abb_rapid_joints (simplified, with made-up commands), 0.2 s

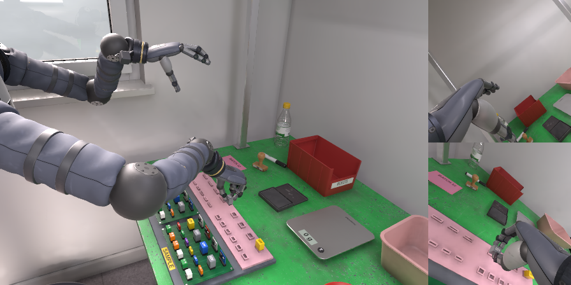R joints 67 37 -89 84 36 -54 68, 647 -185 842, 3 2 -100, 100 -5 3, 11, tips 15 33 124, 24 59 126, 6 60 125, -10 41 58, -21 40 52. L joints 60 13 -50 117 4 -83 47, 587 -27 1191, 64 -18 -74, -72 20 -67, 96, tips 15 12 123, 21 -106 124, 4 -106 125, -13 -107 122, -28 -104 102. Torso joints 723. Base. Camera 239 -823 1421, 42 78 -46, 89 -46 3
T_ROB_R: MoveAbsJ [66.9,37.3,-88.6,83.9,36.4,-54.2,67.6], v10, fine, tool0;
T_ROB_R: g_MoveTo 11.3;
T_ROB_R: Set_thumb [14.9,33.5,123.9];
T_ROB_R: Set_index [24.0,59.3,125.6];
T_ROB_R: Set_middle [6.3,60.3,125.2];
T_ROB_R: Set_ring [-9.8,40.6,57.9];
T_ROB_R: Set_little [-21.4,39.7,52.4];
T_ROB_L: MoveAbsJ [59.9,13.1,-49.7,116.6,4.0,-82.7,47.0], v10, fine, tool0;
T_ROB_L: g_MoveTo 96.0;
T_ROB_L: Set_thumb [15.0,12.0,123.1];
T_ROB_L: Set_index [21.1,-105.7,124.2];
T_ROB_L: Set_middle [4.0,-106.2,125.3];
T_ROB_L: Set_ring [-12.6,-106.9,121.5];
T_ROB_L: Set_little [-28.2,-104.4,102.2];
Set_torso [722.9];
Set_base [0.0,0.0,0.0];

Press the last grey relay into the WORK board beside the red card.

T_ROB_R: MoveAbsJ [65.1,36.6,-87.3,90.9,33.0,-59.0,73.7], v300, fine, tool0;
T_ROB_R: g_MoveTo 0.0;
T_ROB_R: Set_thumb [16.2,46.8,119.6];
T_ROB_R: Set_index [22.6,51.7,123.1];
T_ROB_R: Set_middle [5.5,54.4,122.6];
T_ROB_R: Set_ring [-9.9,40.8,57.4];
T_ROB_R: Set_little [-21.1,40.1,51.9];
